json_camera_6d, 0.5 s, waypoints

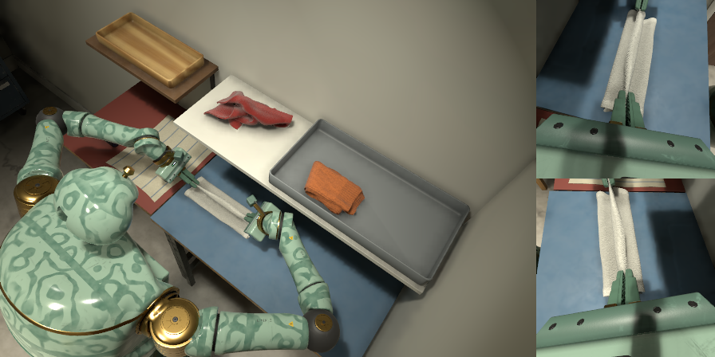R -60 125 1244, -46 -2 89, 55 -79 27, 2. L -246 15 1304, 59 61 53, -56 78 -27, 4. Base. Camera 1960, 5 -54 -84
{"right": {"position": [-0.060, 0.125, 1.244], "rotation": [-0.701, -0.608, -0.373, 0.547, -0.794, 0.266], "gripper": 0.002}, "left": {"position": [-0.246, 0.015, 1.304], "rotation": [0.578, 0.143, -0.804, -0.563, 0.782, -0.265], "gripper": 0.004}, "base": [0.000, 0.000, 0.000]}

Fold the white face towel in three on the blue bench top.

{"right": {"position": [-0.085, 0.165, 1.246], "rotation": [-0.734, -0.560, -0.385, 0.532, -0.826, 0.187], "gripper": 0.000}, "left": {"position": [-0.267, 0.047, 1.310], "rotation": [0.547, 0.172, -0.819, -0.540, 0.820, -0.188], "gripper": 0.003}, "base": [0.000, 0.000, 0.001]}
